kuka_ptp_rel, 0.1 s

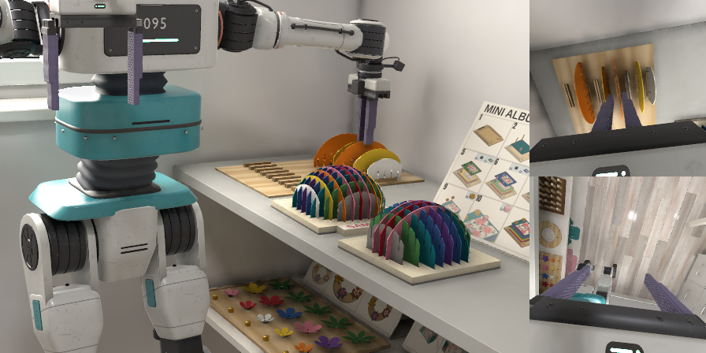R joints 115 53 -83 122 118 -103 74, 329 -200 325, 0 0 -100, 0 -100 0, 128. L joints 76 71 108 68 -87 -84 -55, -88 748 99, 0 0 -100, 100 -9 0, 20. Torso joints 390. Base. Camera 1662 -773 573, -80 55 -25, 56 83 4

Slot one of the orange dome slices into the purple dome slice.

L: PTP_REL {A1 0.02, A2 -0.09, A3 -0.07, A4 0.11, A5 0.04, A6 -0.04, A7 -0.01}
